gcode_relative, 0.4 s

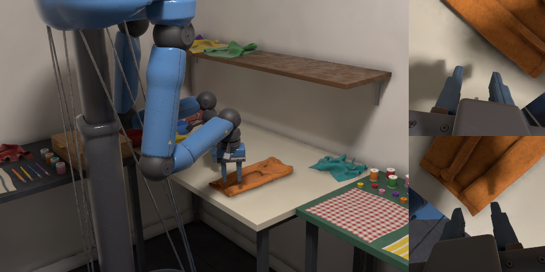R 293 -105 69, 7 12 -99, 92 -38 2, 40. L 328 79 73, 15 -7 -99, -70 -71 -5, 40. Base. Camera -340 -1443 766, 35 87 -34, 92 -39 -5

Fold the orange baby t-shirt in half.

T1 G91 G1 X-3.6 Y-4.1 Z-6.1 A-0.7 B-1.6 C10.9 S39.6
T2 G91 G1 X-24.2 Y-29.9 Z-7.7 A1.7 B-0.5 C-11.2 S39.8
